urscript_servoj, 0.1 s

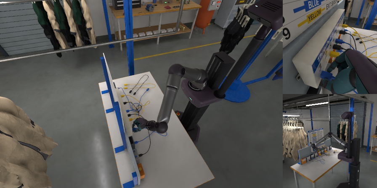R joints -12 59 35 70 97 -81 -11, 679 186 208, 56 -1 -83, 0 -100 2, 9, tips 15 31 124, 15 65 126, 6 45 62, -11 44 56, -22 42 51. Torso joints 764. Base. Camera 792 602 1087, -23 -61 -76, -94 34 1
servoj([-0.2139, 1.0315, 0.6161, 1.2240, 1.6952, -1.4190, -0.1981])
rq_move(231)
set_thumb([0.015, 0.031, 0.124])
set_index([0.015, 0.065, 0.126])
set_middle([0.006, 0.045, 0.062])
set_ring([-0.011, 0.044, 0.056])
set_little([-0.022, 0.042, 0.051])
set_torso([0.764])
set_base([0.000, 0.000, 0.0000])

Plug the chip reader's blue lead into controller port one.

servoj([-0.1350, 0.9063, 0.6349, 1.4155, 1.6873, -1.3650, -0.1615])
rq_move(221)
set_thumb([0.015, 0.027, 0.124])
set_index([0.015, 0.067, 0.125])
set_middle([0.006, 0.044, 0.069])
set_ring([-0.010, 0.041, 0.061])
set_little([-0.021, 0.040, 0.055])
